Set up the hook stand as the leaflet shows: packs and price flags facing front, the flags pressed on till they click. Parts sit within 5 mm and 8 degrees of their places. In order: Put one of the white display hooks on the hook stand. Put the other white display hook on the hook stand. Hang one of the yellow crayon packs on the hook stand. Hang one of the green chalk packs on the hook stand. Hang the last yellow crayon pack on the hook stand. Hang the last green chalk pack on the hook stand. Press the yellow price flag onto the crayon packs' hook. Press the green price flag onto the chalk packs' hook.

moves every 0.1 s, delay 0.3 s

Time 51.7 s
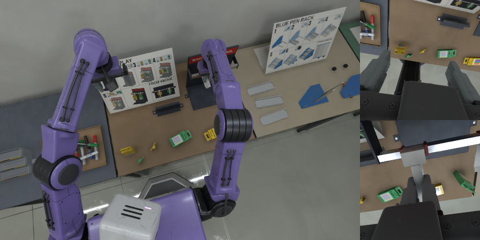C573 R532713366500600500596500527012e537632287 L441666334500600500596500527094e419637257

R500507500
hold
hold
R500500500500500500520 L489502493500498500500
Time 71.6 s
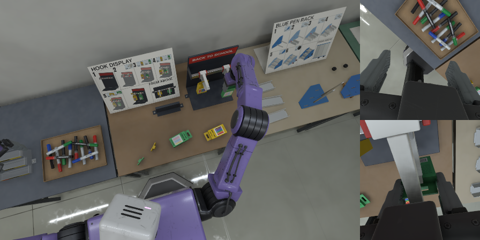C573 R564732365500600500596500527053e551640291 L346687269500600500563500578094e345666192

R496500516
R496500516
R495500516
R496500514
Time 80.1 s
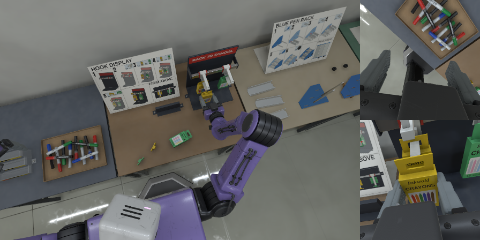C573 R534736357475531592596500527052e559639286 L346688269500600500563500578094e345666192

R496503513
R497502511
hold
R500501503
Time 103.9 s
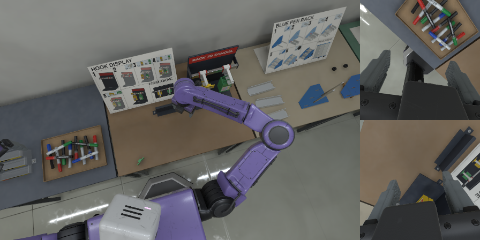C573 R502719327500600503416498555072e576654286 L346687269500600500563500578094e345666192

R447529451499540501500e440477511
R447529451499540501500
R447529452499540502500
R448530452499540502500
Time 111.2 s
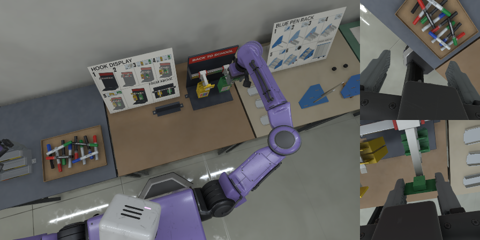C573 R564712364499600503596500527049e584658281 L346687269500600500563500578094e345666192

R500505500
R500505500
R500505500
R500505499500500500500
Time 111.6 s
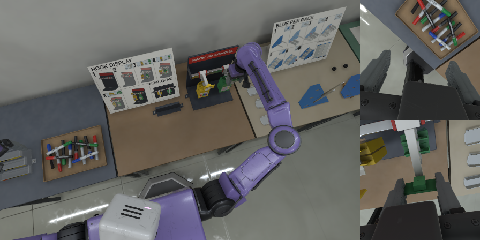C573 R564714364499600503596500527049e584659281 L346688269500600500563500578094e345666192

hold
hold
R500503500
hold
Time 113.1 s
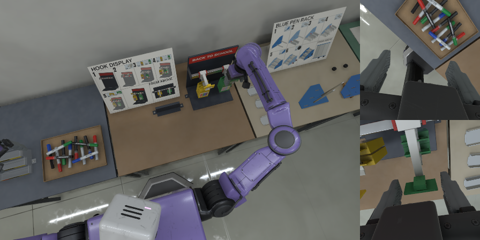C573 R564714364499600503596500528066e584659281 L346687269500600500563500578094e345666192

R497468489
R494461477
R489462461
R486467450500500500528e524506470
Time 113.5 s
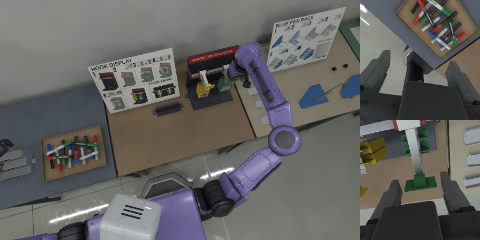C573 R564711364499600504596500527066e584657281 L346687269500600500563500578094e345666192

R485474446e527521473
R486479450e524529480
R489485460e517526487
R492490471e510518492
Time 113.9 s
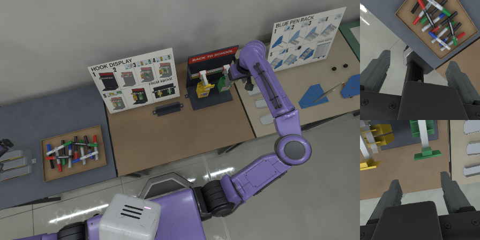C573 R561698353499600504596500527077e589655272 L346688269500600500563500578094e345666192

R495495483e505509496
Re501502499
hold
hold
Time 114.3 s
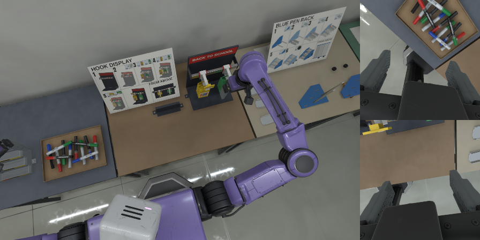C573 R557692338499600505596500527094e596665266 L346687269500600500563500578094e345666192

hold
hold
hold
hold
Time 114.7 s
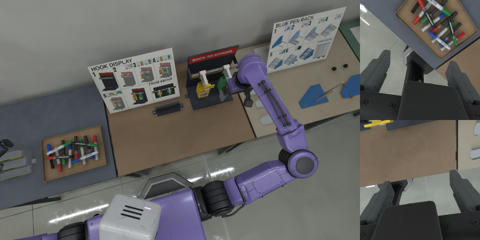C573 R556692336499600504596500527094e597665266 L346688269500600500563500578094e345666192

hold
hold
hold
hold
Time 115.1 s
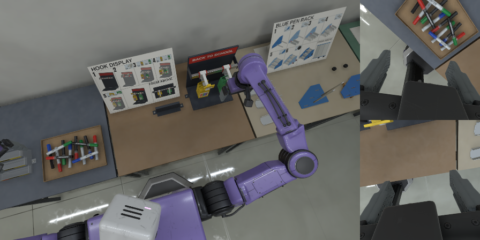C573 R556692336499600504596500527094e597665266 L346687269500600500563500578094e345666192

hold
hold
hold
hold
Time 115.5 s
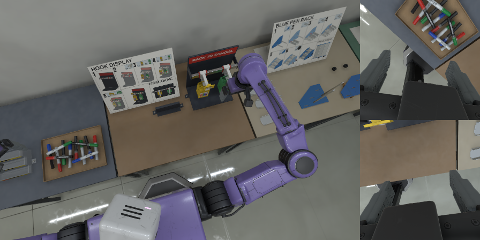C573 R556692336499600504596500527094e597665266 L346687269500600500563500578094e345666192

done
